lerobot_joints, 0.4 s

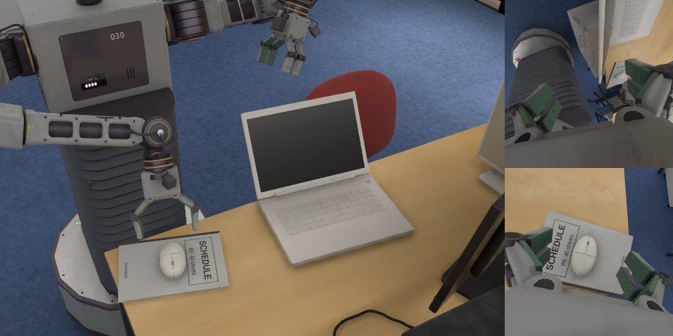R joints 101 22 -109 110 62 -80 110, 558 -10 106, 53 -12 -84, -28 -96 -3, 112. L joints 118 123 -86 135 123 -98 113, 290 410 292, 21 -46 -86, 98 6 21, 112. Torso joints 209. Camera 1428 -229 1013, -69 35 -63, 45 90 0
{"right_j1.pos": 101.0, "right_j2.pos": 22.4, "right_j3.pos": -109.0, "right_j4.pos": 110.4, "right_j5.pos": 61.7, "right_j6.pos": -80.1, "right_j7.pos": 110.2, "right_grip.pos": 100, "left_j1.pos": 117.9, "left_j2.pos": 122.5, "left_j3.pos": -86.2, "left_j4.pos": 135.3, "left_j5.pos": 122.5, "left_j6.pos": -98.5, "left_j7.pos": 112.9, "left_grip.pos": 100, "t1.pos": 209.1}

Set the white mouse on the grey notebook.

{"right_j1.pos": 104.9, "right_j2.pos": 23.4, "right_j3.pos": -104.9, "right_j4.pos": 112.9, "right_j5.pos": 67.1, "right_j6.pos": -84.2, "right_j7.pos": 108.8, "right_grip.pos": 100, "left_j1.pos": 117.9, "left_j2.pos": 122.5, "left_j3.pos": -86.3, "left_j4.pos": 135.3, "left_j5.pos": 122.4, "left_j6.pos": -98.4, "left_j7.pos": 112.9, "left_grip.pos": 100, "t1.pos": 209.8}
